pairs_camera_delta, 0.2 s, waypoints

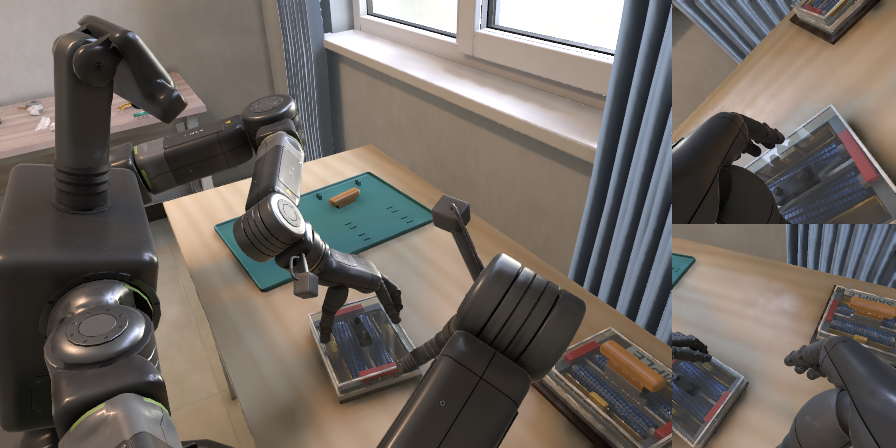R 124 142 576, -44 51 74, 83 -10 55, 96, tips 15 -12 123, 21 106 124, 4 106 125, -13 107 122, -28 104 102. L 36 151 773, 9 84 54, -95 24 -21, 96, tips 17 8 124, 21 -103 125, 6 -107 127, -13 -105 121, -28 -103 103. Base. Camera 600, -9 -84 -53

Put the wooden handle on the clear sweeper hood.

R: position x=-2 y=+0 z=+0 rotation rx=-0.1 ry=+0.0 rz=+0.0 | L: position x=-2 y=-1 z=+0 rotation rx=-0.2 ry=-0.1 rz=+0.3 thumb thumb_x=-2 thumb_y=+2 thumb_z=+0 index index_x=+0 index_y=-1 index_z=+0 middle middle_x=-2 middle_y=+2 middle_z=-1 ring ring_x=+0 ring_y=+0 ring_z=+0 little little_x=+0 little_y=+0 little_z=+0 | base forward=+0 left=+0 turn_left=+0.0
